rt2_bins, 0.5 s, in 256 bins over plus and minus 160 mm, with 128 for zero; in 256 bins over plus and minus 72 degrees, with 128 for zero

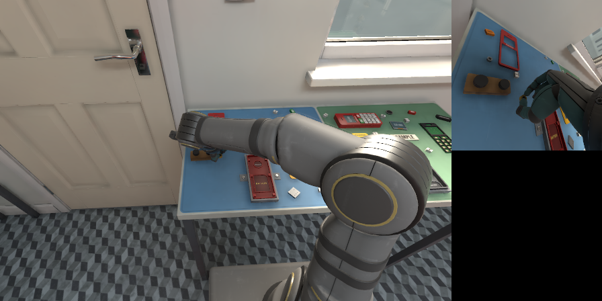R 440 147 834, 0 1 -100, 79 -61 0, 3, tips 15 27 90, 15 48 92, 6 37 57. Base. Head -3 48. Camera 18 155 1326, 67 -4 -74, -5 -100 0

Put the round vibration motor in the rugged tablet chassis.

0 158 32 135 128 128 141 255 128 128 128 129 128 127 128 128 128 128 128 128 128 128
